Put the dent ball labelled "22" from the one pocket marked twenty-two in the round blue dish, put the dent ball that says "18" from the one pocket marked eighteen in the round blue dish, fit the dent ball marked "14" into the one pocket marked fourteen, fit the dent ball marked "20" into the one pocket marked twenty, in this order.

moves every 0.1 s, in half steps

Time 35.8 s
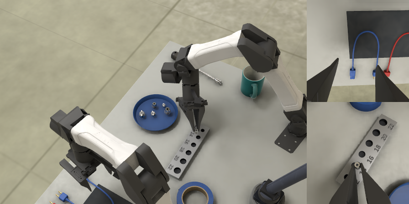C553 R520808450498579439403482481013 L445794401500600501435500424075

R510504496487518477500
R506502498491514484500
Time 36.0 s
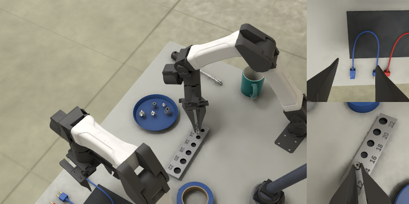C553 R521809450500577436401489487013 L445794401500600501435500424075

R503502497494508490500
hold
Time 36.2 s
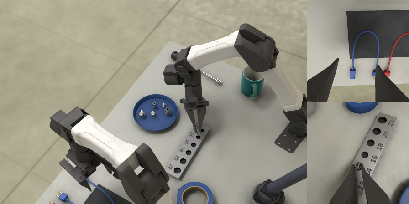C553 R522809450501576435401492490013 L445794401500600501435500424075

hold
hold
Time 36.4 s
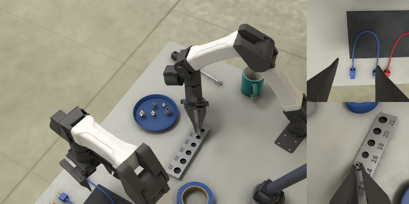C553 R522810450501575434401493490013 L445794401500600501435500424075

R500508500
R503518500
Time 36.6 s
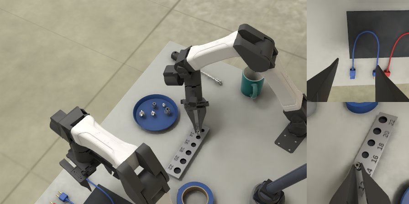C553 R522810450501575434401493490013 L445794401500600501435500424075

R503524500
R501524499
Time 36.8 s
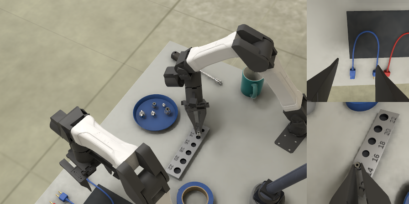C553 R522812450501575434401493490013 L445794401500600501435500424075

R499520499
R497516500
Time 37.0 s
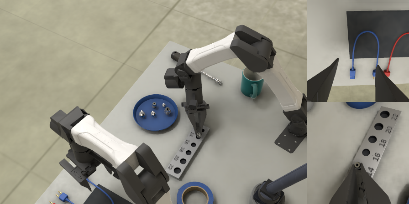C553 R522814450501575434401494490013 L445794401500600501435500424075

R499512499
R500508500
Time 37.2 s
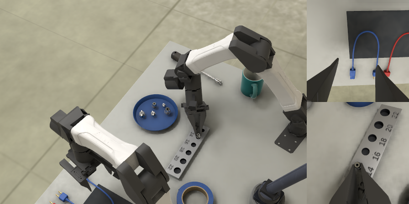C553 R522816450501575434401493490013 L445794401500600501435500424075

R500504500
hold
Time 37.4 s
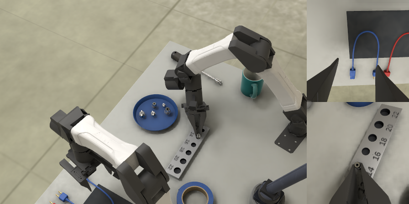C553 R522816450501575434401494491013 L445794401500600501435500424075

hold
R499502499500500500510
R499502499500500500506
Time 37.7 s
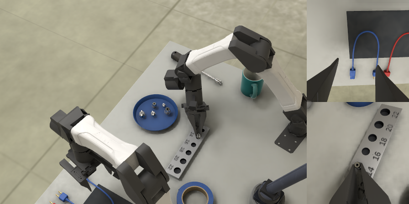C553 R522816450501575434401494491017 L445794401500600501435500424075

hold
hold
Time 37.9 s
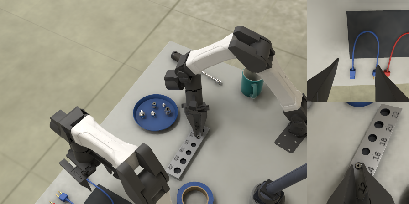C553 R522816450501575434401494491019 L445794401500600501435500424075

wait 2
R500488500
R499474501503498500512
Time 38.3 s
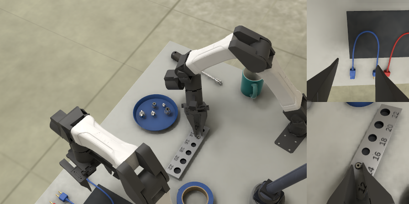C553 R522815450501575434401494491019 L445794401500600501435500424075

R494470502510496499500
R487478509523492499500
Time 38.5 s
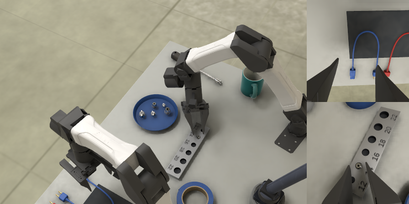C553 R522812450502576435401494489031 L445794401500600501435500424075

R471484515536488498500
R455486524547486499500
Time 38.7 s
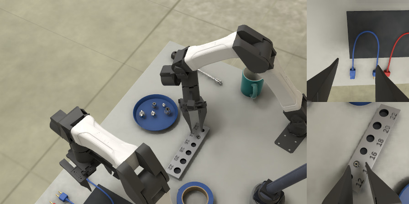C553 R520811451505582444401495485031 L445794401500600501435500424075

R442490531554486500500
R437494532557488501500
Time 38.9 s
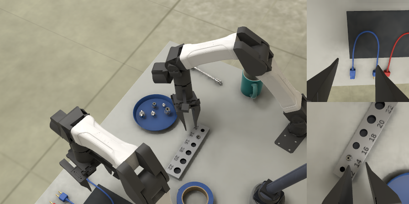C553 R514810454506591459402498480031 L445794401500600501435500424075

R431496534557490501500
R428496537556492503500
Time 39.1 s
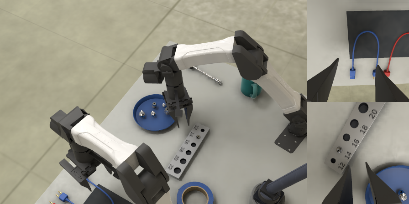C553 R507809457507597476403501476031 L445794401500600501435500424075

R425498539556492506500
R427500538556494509500
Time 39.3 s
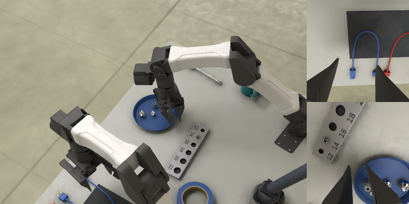C553 R500809461505600495403503474031 L445794401500600501435500424075

R428500537554496513500
R433498536553500517500
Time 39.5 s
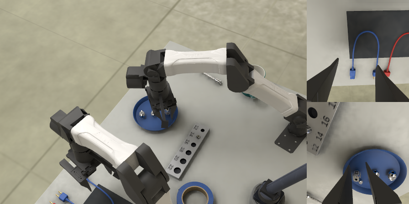C553 R493809465500599513404503473031 L445794401500600501435500424075

R436498533551502521500
R434500532551502524500
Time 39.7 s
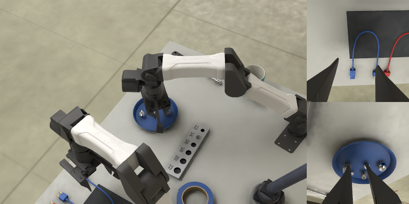C553 R487808468493595529404501474031 L445794401500600501435500424075

R434504532552502526500
R439504530551504524500
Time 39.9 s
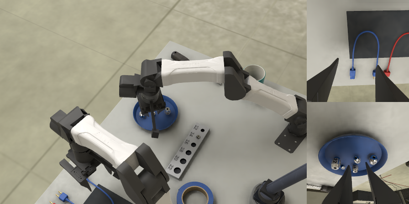C553 R481809471486589544403498474031 L445794401500600501435500424075

R450506525544504520500
R465510518535504512500
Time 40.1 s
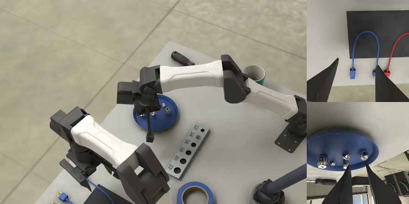C553 R476809473481580558403495475031 L445794401500600501435500424075

R478510511525504507500
R485506508518504505500
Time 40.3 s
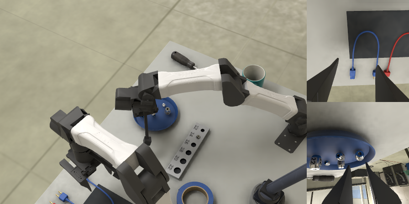C553 R474810474480574564403496476031 L445794401500600501435500424075

R493504504
hold
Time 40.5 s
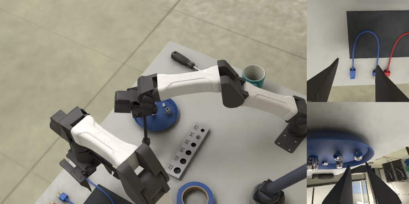C553 R474810475480572567403496476031 L445794401500600501435500424075

hold
hold
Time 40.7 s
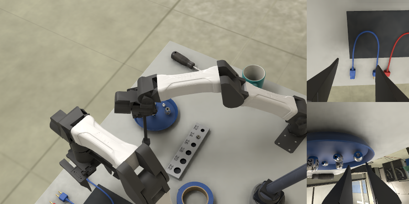C553 R473810475480571567403496476031 L445794401500600501435500424075

R496512501
R493526501
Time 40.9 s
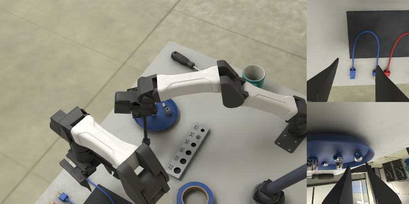C553 R473811475480571567403496476031 L445794401500600501435500424075

R493528501500502503500
R496524501
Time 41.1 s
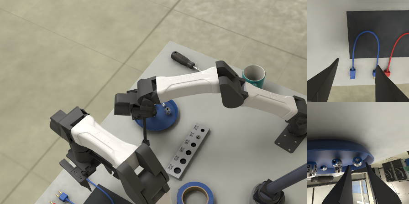C553 R473814475480571567403495476031 L445794401500600501435500424075

R499518499
R499514499
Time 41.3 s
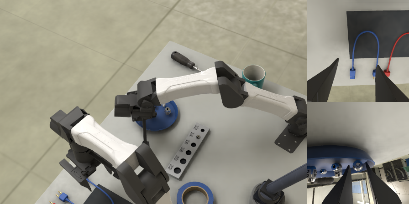C553 R473815475480571567403495477031 L445794401500600501435500424075

R497508500
R497504500501500501485
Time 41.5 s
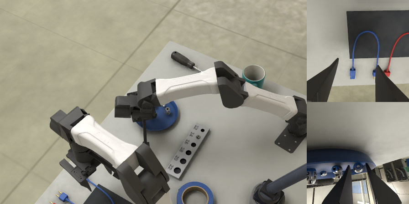C553 R473816475480571567403495477031 L445794401500600501435500424075

hold
R499504501
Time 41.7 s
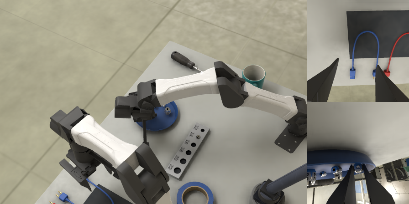C553 R473816475480571568403495477019 L445794401500600501435500424075

hold
hold
